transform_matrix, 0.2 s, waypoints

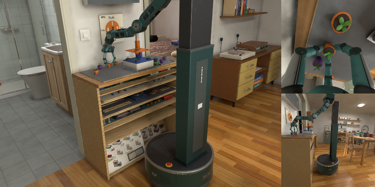R 612 181 864, -5 10 -99, -100 7 6, 33, tips 0 -24 152, 24 14 152, -20 12 152. Base. Camera -976 1150 1307, 72 -59 -37, -65 -76 -4
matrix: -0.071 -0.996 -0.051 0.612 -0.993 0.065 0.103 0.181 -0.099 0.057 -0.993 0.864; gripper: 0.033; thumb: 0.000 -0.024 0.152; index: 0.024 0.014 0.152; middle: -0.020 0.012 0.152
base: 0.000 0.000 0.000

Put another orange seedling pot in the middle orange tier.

matrix: -0.071 -0.996 -0.050 0.612 -0.993 0.065 0.103 0.181 -0.100 0.057 -0.993 0.881; gripper: 0.019; thumb: 0.000 -0.016 0.149; index: 0.013 0.007 0.148; middle: -0.009 0.005 0.147
